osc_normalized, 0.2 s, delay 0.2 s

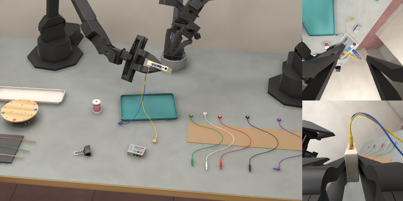R 340 18 202, 26 96 -4, 62 -20 -76, 14. L 335 46 262, 59 -41 -70, 79 47 39, 56. Camera 1563 288 1005, -78 -19 -60, -24 97 1

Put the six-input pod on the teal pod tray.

[0.000, 0.000, 0.000, 0.000, 0.000, 0.000, 0.88, -0.023, 0.041, -0.036, 0.161, -0.167, -0.316, -0.68]
